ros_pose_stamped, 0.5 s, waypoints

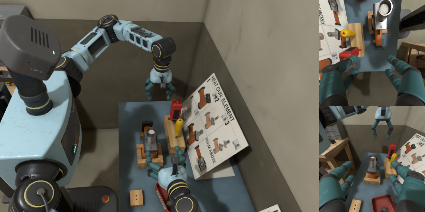R 407 -83 286, -13 93 -34, 99 14 0, 83, tips 19 -50 131, 19 50 131, -19 49 131, -19 -50 131. L 429 214 282, 1 -3 -100, -100 5 -1, 62, tips 19 39 131, 19 -39 131, -19 -39 131, -19 39 131. Base. Camera 291 -455 946, 14 66 -73, 99 -12 9
right_pose: {position: {x: 0.4069, y: -0.0834, z: 0.2864}, orientation: {x: -0.538, y: -0.617, z: -0.377, w: 0.433}}
right_gripper: {position: 0.0831}
right_thumb: {thumb_x: 0.0187, thumb_y: -0.0497, thumb_z: 0.1309}
right_index: {index_x: 0.0186, index_y: 0.0496, index_z: 0.1314}
right_middle: {middle_x: -0.0186, middle_y: 0.0495, middle_z: 0.1312}
right_ring: {ring_x: -0.0186, ring_y: -0.0496, ring_z: 0.1312}
left_pose: {position: {x: 0.4289, y: 0.2137, z: 0.2817}, orientation: {x: 0.689, y: -0.725, z: 0.015, w: 0.007}}
left_gripper: {position: 0.0623}
left_thumb: {thumb_x: 0.0186, thumb_y: 0.0393, thumb_z: 0.1310}
left_index: {index_x: 0.0186, index_y: -0.0392, index_z: 0.1309}
left_middle: {middle_x: -0.0186, middle_y: -0.0391, middle_z: 0.1309}
left_ring: {ring_x: -0.0186, ring_y: 0.0393, ring_z: 0.1309}
base: {forward: 0.0000, left: 0.0000, turn_left: 0.000}

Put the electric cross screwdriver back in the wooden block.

finished: true
